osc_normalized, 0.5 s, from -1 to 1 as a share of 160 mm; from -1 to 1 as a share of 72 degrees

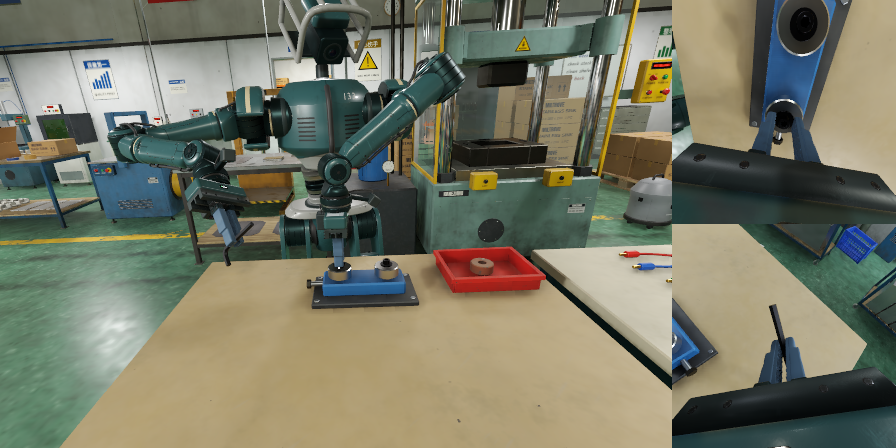R 500 -236 206, 70 30 -65, 65 -65 40, 7. L 400 -28 94, -1 0 -100, 98 -21 -1, 24. Base. Camera 1091 -116 434, -93 11 -34, 14 99 -5

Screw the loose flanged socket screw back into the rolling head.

[0.000, 0.000, 0.000, 0.000, 0.000, 0.000, 1.00, 0.002, 0.001, 0.000, -0.001, -0.001, -0.156, 1.00, 0.000, 0.000, 0.000]
